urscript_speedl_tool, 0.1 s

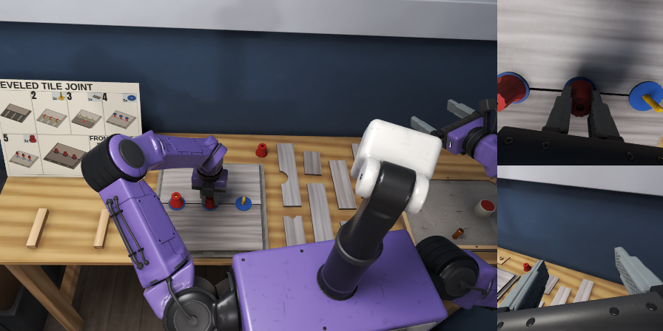R 488 655 703, -33 29 90, 89 -21 40, 94. L -53 997 667, 0 100 1, 100 0 -8, 26. Base. Camera 1048, 5 78 62, 100 -6 0

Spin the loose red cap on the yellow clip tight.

speedl(in_tool([0.000, 0.000, 0.000, 0.00, 0.00, 0.00]), a=5) # right
rq_move(0) # right
speedl(in_tool([0.000, 0.000, 0.000, -0.01, 0.01, 0.74]), a=5) # left
rq_move(203) # left
set_base([0.000, 0.000, 0.00])
